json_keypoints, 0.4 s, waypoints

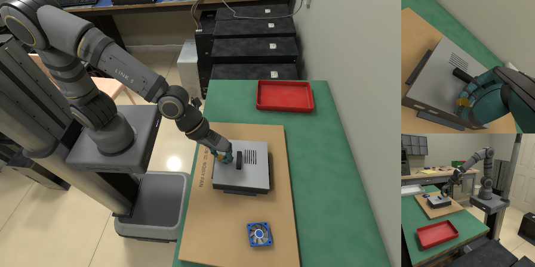R 446 -100 75, -1 -1 -100, 92 -39 0, 11, tips 14 27 103, 19 51 105, 4 51 105. Base. Camera 474 -395 574, -15 60 -79, 99 10 -11
{"arm": {"points": [447.3, -98.9, 195.5, 432.0, -93.6, 75.5, 460.7, -105.7, 75.4], "thumb": [14.0, 27.4, 103.5], "index": [19.3, 51.2, 105.3], "middle": [4.5, 51.1, 104.7]}, "base": [0.0, 0.0, 0.000]}

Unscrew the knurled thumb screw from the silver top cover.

{"arm": {"points": [447.4, -100.3, 195.7, 436.9, -100.7, 75.7, 456.8, -100.0, 75.6], "thumb": [13.1, 49.5, 94.4], "index": [17.4, 38.6, 100.6], "middle": [4.4, 40.3, 99.9]}, "base": [0.0, 0.1, 0.000]}
